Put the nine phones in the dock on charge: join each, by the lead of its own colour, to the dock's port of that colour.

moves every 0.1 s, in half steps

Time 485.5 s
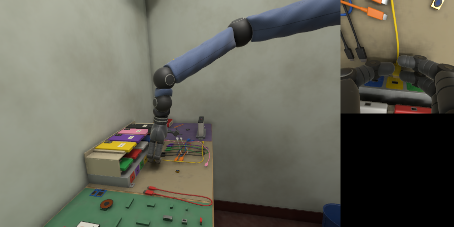C513 R479592423482598506484503401006t500484659i515510660m485515661e582457458

R478502502509502499500
R476500501507502499500
R482498501
R488498502
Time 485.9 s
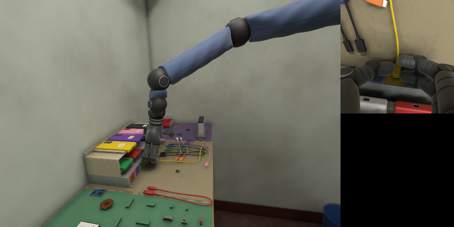C513 R474593424483598510482507402006t500484659i515510661m485515661e578458453

R494496500502500501500
R496496498t500507496i500494496m500492496
Rt500508496i500493496m500491496
Rt500509495
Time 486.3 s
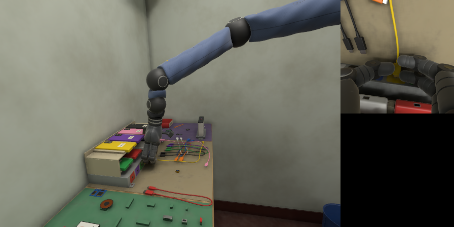C513 R473593424483598511482508402006t500484659i515510661m485515661e577458452

hold
Rt500511494i500491495m500489495
R496498498497500501500t500516490i500487492m500485492
R496498500496500500500t500517489i500486491m500484491
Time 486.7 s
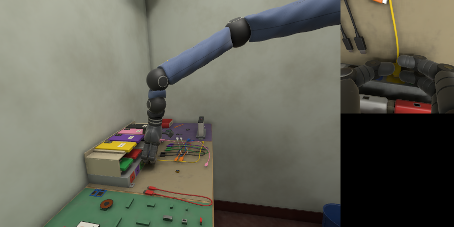C513 R473593424483598510482507402006t500484659i515509661m485515661e577459453

R494496500496500500500
R494498500t500518489m500483491
R493498497509500499500
R493498497519500497500t500519488i500485490m500482490
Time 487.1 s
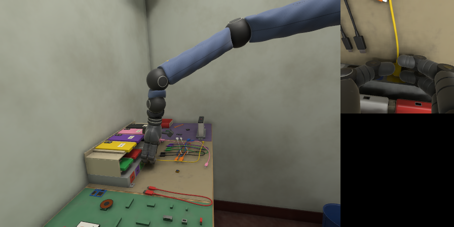C513 R473593424483598511482508402006t500484659i515509661m485515661e577459452

R493498497510500498500
R492496499497500501500i500484489
R492498503493500501500t500520487i500483489m500481489
R490500502
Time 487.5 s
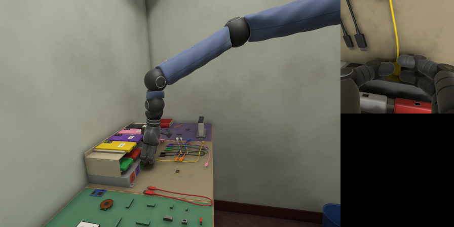C513 R472593424484598512482509402006t500484659i515509661m485515661e575459450

R492500499499500502500
R492498499
R492498499
hold
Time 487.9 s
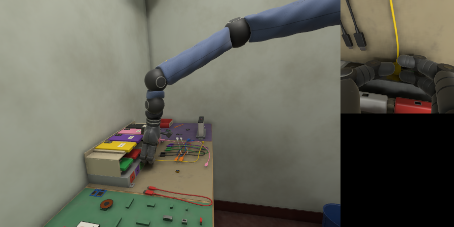C513 R472593425483598512482509402005t500484659i515509661m485515661e576459451

hold
R496498498
R499498497
Rt500514491i500489492m500486492
